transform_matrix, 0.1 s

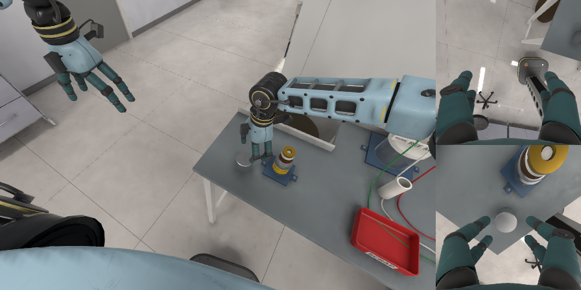R 475 16 122, 0 0 -100, -85 -53 0, 56, tips 19 -36 131, 19 36 131, -19 36 131, -19 -36 131. L 378 390 316, 0 0 -100, 0 -100 0, 112, tips 19 66 131, 19 -66 131, -19 -66 131, -19 66 131. Base. Camera 123 24 617, 55 17 -82, 29 -96 0
right matrix: 0.533 -0.846 0.001 0.475 -0.846 -0.533 0.001 0.016 0.000 -0.002 -1.000 0.122; gripper: 0.056; thumb: 0.019 -0.036 0.131; index: 0.019 0.036 0.131; middle: -0.019 0.036 0.131; ring: -0.019 -0.036 0.131
left matrix: 1.000 0.000 -0.002 0.378 0.000 -1.000 -0.003 0.390 -0.002 0.003 -1.000 0.316; gripper: 0.112; thumb: 0.019 0.066 0.131; index: 0.019 -0.066 0.131; middle: -0.019 -0.066 0.131; ring: -0.019 0.066 0.131
base: 0.000 0.000 0.000

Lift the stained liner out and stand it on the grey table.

right matrix: 0.345 -0.939 -0.008 0.485 -0.939 -0.345 -0.002 -0.037 -0.001 0.008 -1.000 0.169; gripper: 0.057; thumb: 0.019 -0.037 0.131; index: 0.019 0.037 0.131
left matrix: 1.000 0.000 -0.001 0.378 0.000 -1.000 -0.001 0.390 -0.001 0.001 -1.000 0.316
